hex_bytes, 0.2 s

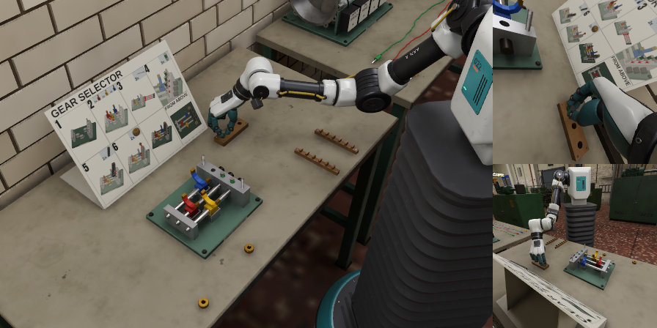R -57 1064 1165, 0 100 0, -99 0 -12, 6, tips 15 36 125, 24 56 126, 7 58 126, -9 40 66, -21 39 59. Base. Camera 1954, 1 72 69, 100 -1 0

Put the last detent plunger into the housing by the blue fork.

800800800800800800FFF8007F77F67F67FE7F88018067F7800800800800800800800800800
